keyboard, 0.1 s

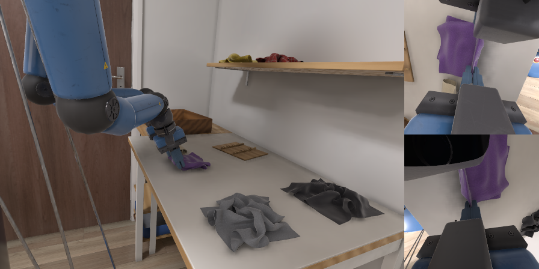R -51 308 759, 38 91 17, 83 -41 38, 3. L -97 305 854, 46 88 -10, -83 39 -39, 6. Base. Camera 336, 2 25 97, 100 -8 0

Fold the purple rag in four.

R> a2 s1 x1 L> a2 s1
